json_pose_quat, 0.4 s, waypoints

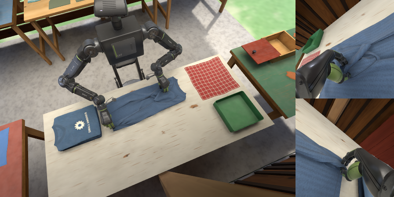R 477 -279 31, 27 0 -96, 96 -1 27, 12, tips 16 36 121, 23 62 124, 6 63 123, -10 40 63, -21 40 57. L 335 204 33, -1 0 -100, -94 -34 1, 28, tips 15 -25 124, 24 -68 126, 6 -68 125, -10 -40 66, -22 -39 59. Base. Camera 879 -86 1138, -42 12 -90, 35 94 -4
{"right": {"position": [0.477, -0.279, 0.031], "rotation": [0.096, 0.702, 0.698, 0.098], "gripper": 0.012, "thumb": [0.016, 0.036, 0.121], "index": [0.023, 0.062, 0.124], "middle": [0.006, 0.063, 0.123], "ring": [-0.010, 0.040, 0.063], "little": [-0.021, 0.040, 0.057]}, "left": {"position": [0.335, 0.204, 0.033], "rotation": [0.001, 0.817, -0.576, -0.003], "gripper": 0.028, "thumb": [0.015, -0.025, 0.124], "index": [0.024, -0.068, 0.126], "middle": [0.006, -0.068, 0.125], "ring": [-0.010, -0.040, 0.066], "little": [-0.022, -0.039, 0.059]}, "base": [0.000, 0.000, 0.000]}

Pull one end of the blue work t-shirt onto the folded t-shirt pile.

{"right": {"position": [0.450, -0.278, 0.035], "rotation": [0.069, 0.709, 0.698, 0.072], "gripper": 0.017, "thumb": [0.015, 0.031, 0.123], "ring": [-0.010, 0.041, 0.059], "little": [-0.021, 0.041, 0.054]}, "left": {"position": [0.314, 0.214, 0.040], "rotation": [0.031, 0.791, -0.611, -0.026], "thumb": [0.015, -0.024, 0.124], "index": [0.024, -0.069, 0.126], "ring": [-0.010, -0.041, 0.066], "little": [-0.021, -0.039, 0.058]}, "base": [-0.001, 0.000, 0.000]}
